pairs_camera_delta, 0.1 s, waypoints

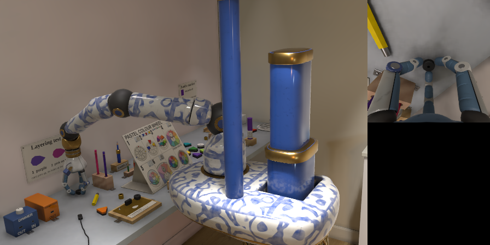R -425 274 1518, 7 96 25, -83 -8 54, 29, tips 0 -22 147, 20 11 146, -20 12 146. Base. Camera 644, -6 -96 -26

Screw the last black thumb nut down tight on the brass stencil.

position x=+1 y=+0 z=+0 rotation rx=+0.0 ry=+0.2 rz=+0.0 grip=-8 thumb thumb_x=+0 thumb_y=+5 thumb_z=+0 index index_x=-4 index_y=-2 index_z=+0 middle middle_x=+3 middle_y=-1 middle_z=+0 | base forward=+0 left=+0 turn_left=+0.0
